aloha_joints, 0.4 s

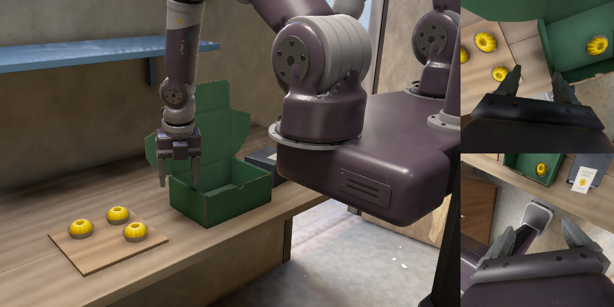R joints 8 7 6 138 35 33 108, 322 -157 324, 6 30 -95, 56 -80 -22, 94. L joints -2 46 19 101 44 5 111, 468 157 122, 16 -7 -98, -46 -89 -1, 64. Torso joints 829. Base. Camera -309 658 538, 71 -60 -36, -64 -76 0
[-0.041, 0.802, 0.334, 1.769, 0.769, 0.094, 1.942, 0.68, 0.144, 0.117, 0.102, 2.415, 0.606, 0.573, 1.888, 1.00, 0.829, 0.000, 0.000, 0.000]

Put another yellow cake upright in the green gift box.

[0.149, 0.487, 1.033, 1.322, 1.094, 0.093, 1.675, 0.68, 0.142, 0.118, 0.102, 2.414, 0.604, 0.572, 1.891, 1.00, 0.829, 0.000, 0.000, 0.000]
